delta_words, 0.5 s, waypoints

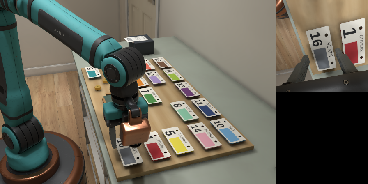R -34 501 617, 1 100 0, 95 -1 30, 62. Camera 565, 0 49 87, 100 0 0

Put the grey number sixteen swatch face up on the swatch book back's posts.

R right 2 down 26
